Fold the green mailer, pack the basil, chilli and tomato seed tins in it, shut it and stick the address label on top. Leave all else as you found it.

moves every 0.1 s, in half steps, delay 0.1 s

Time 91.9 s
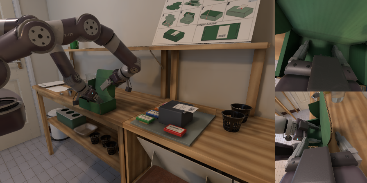C516 R460551468435557550562503578094e456480400 L442579472539578549578500437080e388473432

R534498466500502500500
R553494445500516500500
R560490428499540498500
R551488421495560496500
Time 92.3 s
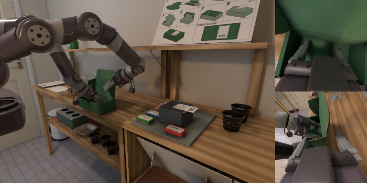C516 R467550461437557553566503575094e459478395 L442579472539578549578500437080e388473432

R540490421487570493500
R527492418480576492500 L498510501
R517492416473578492500 L503500510496500502500
R514494407471576492500 L512494523496502502500
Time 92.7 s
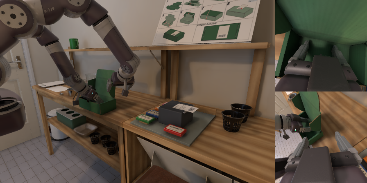C516 R476548443473563573595504532094e453459379 L442579472539578549578500437080e388473432

R517500399472572494500 L526494536
R520510391477566499500 L536494542499502498500
R524518386482560500500 L537496546
R526524390488552502500 L539496545501502497500
